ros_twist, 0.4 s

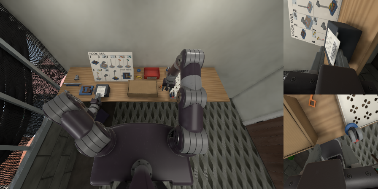R 501 -216 139, 0 1 -100, -23 -97 -1, 50. L 466 390 88, 97 0 -26, -26 -1 -97, 30. Base. Head 0 60. Camera 10 1 905, 50 0 -87, 0 -100 0

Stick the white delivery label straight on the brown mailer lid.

right_twist: {linear: {x: 0.000, y: 0.000, z: 0.000}, angular: {x: 0.00, y: 0.00, z: 0.00}}
right_gripper: {position: 0.051}
left_twist: {linear: {x: 0.000, y: 0.002, z: -0.001}, angular: {x: 0.00, y: 0.00, z: 0.00}}
left_gripper: {position: 0.007}
cmd_vel: {linear: {x: 0.000, y: 0.000}, angular: {z: 0.000}}
head: {pan: 0.00, tilt: 0.00}
